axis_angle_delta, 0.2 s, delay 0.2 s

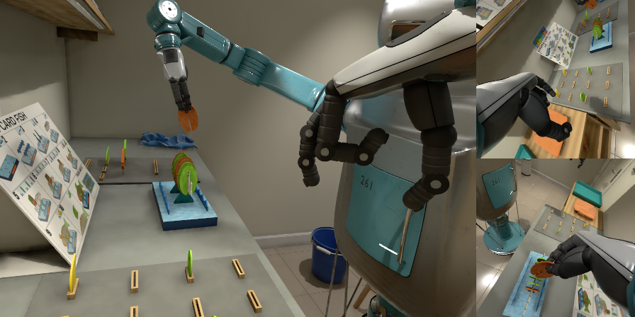R 525 -324 306, -29 -26 -92, 14 94 -31, 0, tips 15 40 125, 24 54 126, 6 55 125. L 451 266 316, 0 -1 -100, -77 64 0, 44, tips 15 -6 121, 15 -87 122, 6 -44 74. Base. Camera 627 462 399, -30 -91 -28, -95 29 9

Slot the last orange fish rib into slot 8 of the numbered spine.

right position: -0.2 -4.8 -2.9; rotation: 0.73 -0.48 0.49 17.1; gripper: 0.0; thumb: 0.0 0.5 -0.1; index: -0.1 -0.3 -0.1; middle: 0.0 -0.2 -0.1
left position: 0.0 0.0 0.0; rotation: 0.98 0.16 0.08 0.1; gripper: 4.4; thumb: 0.0 0.0 0.0; index: 0.0 0.0 0.0; middle: 0.0 0.0 -0.1
base: 0.0 0.0 0.0
